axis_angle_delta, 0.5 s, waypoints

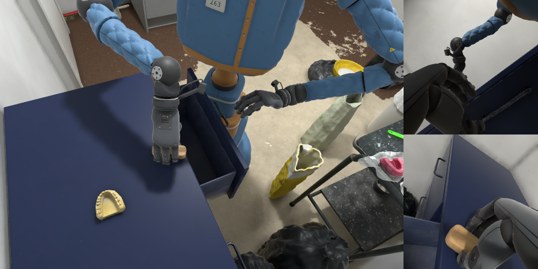R 547 -8 1017, 0 0 -100, 94 33 0, 31, tips 17 22 124, 26 70 125, 6 69 124, -15 69 121. L 276 134 947, 58 -58 -57, -40 40 -82, 40, tips 16 -19 123, 26 -75 124, 6 -75 125, -15 -75 121. Camera 840 150 1632, -52 -14 -85, -36 93 7

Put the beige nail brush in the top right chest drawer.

right position: -1.7 0.6 4.5; rotation: 0.06 0.30 -0.95 8.9; gripper: 1.6; thumb: 0.1 1.9 -0.4; index: -0.1 -1.0 -0.2; middle: 0.0 -0.5 -0.1; ring: 0.0 -0.3 -0.1
left thumb: 0.0 0.1 0.0; index: 0.0 0.0 0.0; middle: 0.0 0.0 0.0; ring: 0.0 0.0 0.0
